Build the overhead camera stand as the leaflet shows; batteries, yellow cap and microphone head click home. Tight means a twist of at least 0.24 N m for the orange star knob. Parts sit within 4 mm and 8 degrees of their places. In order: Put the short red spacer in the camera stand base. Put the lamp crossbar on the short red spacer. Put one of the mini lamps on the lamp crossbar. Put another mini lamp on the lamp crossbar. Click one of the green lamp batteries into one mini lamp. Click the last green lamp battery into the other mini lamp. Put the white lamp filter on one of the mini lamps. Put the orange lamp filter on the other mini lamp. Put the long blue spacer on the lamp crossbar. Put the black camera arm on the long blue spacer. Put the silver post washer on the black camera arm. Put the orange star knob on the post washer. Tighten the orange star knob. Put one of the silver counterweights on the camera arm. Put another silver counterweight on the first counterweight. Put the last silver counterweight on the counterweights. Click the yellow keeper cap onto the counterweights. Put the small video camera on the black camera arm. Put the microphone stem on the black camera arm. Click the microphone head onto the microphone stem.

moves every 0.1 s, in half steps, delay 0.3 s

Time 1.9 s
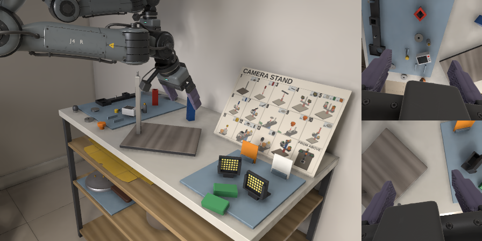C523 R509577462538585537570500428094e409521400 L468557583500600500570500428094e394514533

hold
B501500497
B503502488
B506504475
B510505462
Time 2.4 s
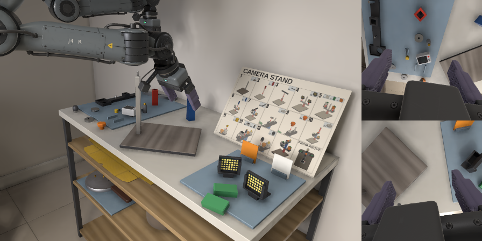C523 R508577461538585537570500428094e409520400 L468557583500600500570500428094e394514533

B513506452
B516507443
B517508436
B519509430
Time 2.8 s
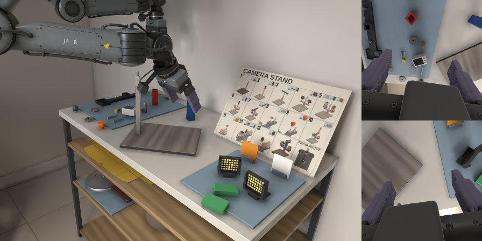C523 R509577456540585534565500424094e406520401 L477557581500600500565500424094e400514535

B520510426
B520510424
B520509425
B519509427
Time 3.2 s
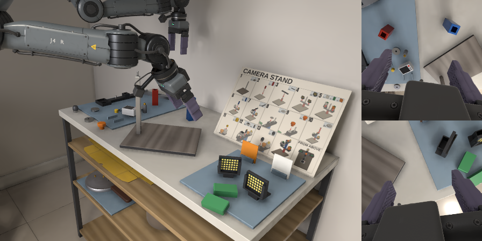C523 R510577440546585526549500413094e398520407 L503557569500600500549500413094e419514539

B518508432
B516508439
B514507447
B512506457
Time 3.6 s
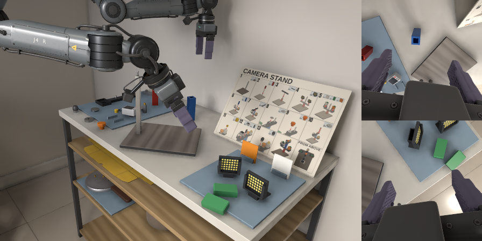C523 R508577422551585515528500404094e391520415 L531557549500600500527500404094e441514540

B509504468
B505503480
hold
hold
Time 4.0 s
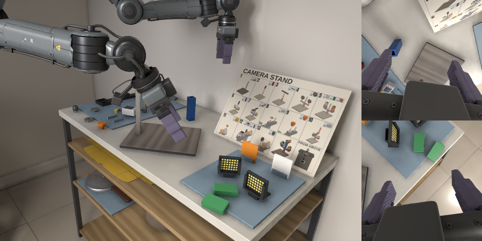C523 R503577410553585506511500401094e387520422 L547557531500600500511500401094e457514537

hold
R500500500
hold
hold
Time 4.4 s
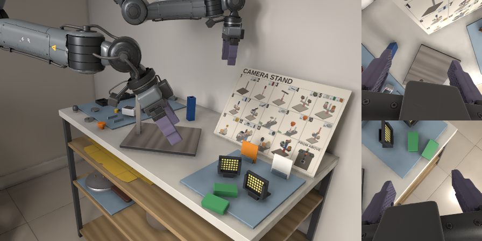C523 R502577407553585504508500400094e386520424 L550557527500600500507500400094e460514536

hold
L489506509500500496460
L472516519501500492460
L450530536503500488460
L435538548502500482500
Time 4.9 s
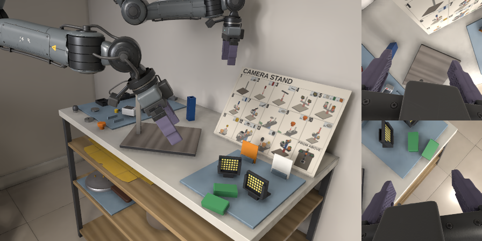C523 R502577407553585504508500400094e386520424 L550557527500600500507500400094e460514536

L422546557501498478460
L412552562501498476500
L409554567503500473500
L409552567503500473500
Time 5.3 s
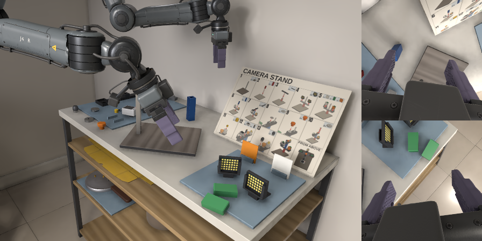C523 R502577407553585504508500400094e386520424 L540562534510599501507500400076e445522540

L409550567503500473500
L411550566503500473500
L409552567503498473500
L409552567501498474500
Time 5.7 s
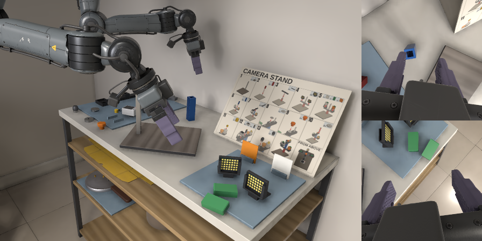C523 R502577408553585504508500400094e386520424 L520574549529596503508500400050e414528541

L407550567503500473500e423474464
L409550567503500473500e427474494
L407550567503498473500
L409548567501498472500
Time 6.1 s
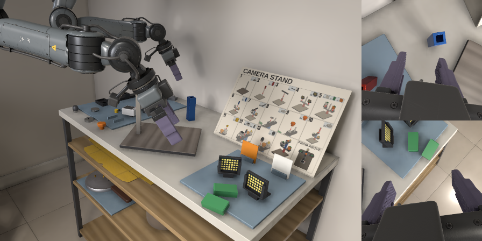C523 R502577407553585504508500400094e386520424 L503583561545589504509500400050e391525529

L411546564501500474500
L414542562503500475500
L427538553501500478500
L442530543502500482500
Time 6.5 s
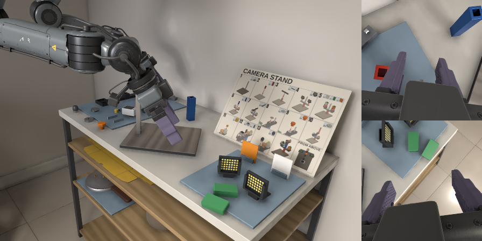C523 R502577407553585504508500400094e386520424 L480596578564576506510500400050e376519530

L459520531503498488500
L474514519501498492500
L489508509500500496500
hold
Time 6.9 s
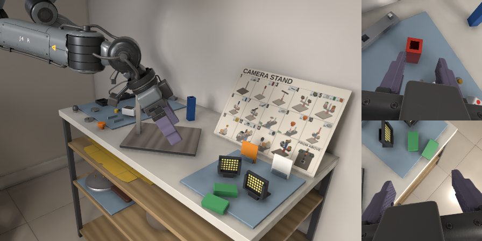C523 R502577408553585504508500400094e386520424 L463604590576565507509500400050e370517538

hold
L500500498
hold
hold
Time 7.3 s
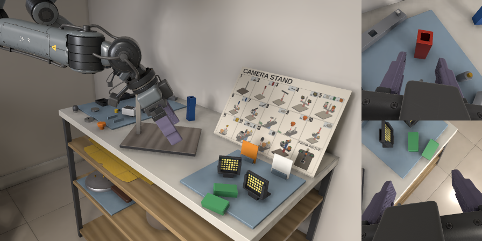C523 R502577408553585504508500400094e386520424 L460606593578562508510500400050e370516540

L512510499500498500500
L524520499500496500500
L536526500500494500500
L541530503
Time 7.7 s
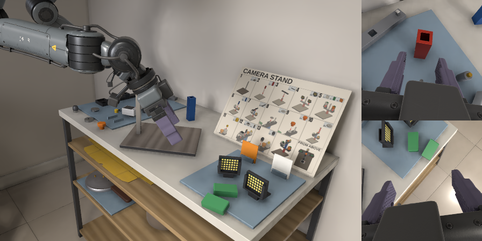C523 R502577408553585504508500400094e386520424 L460606593578562508510500401050e370516540

L541532505500498500500
L541532505
L535528504
L531524505
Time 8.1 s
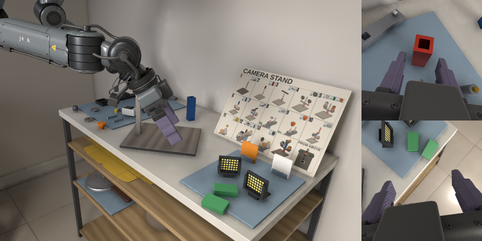C523 R502577407553585504508500400094e386520424 L468613593578561510513500401050e376520541

L523518503
L516512502
hold
hold
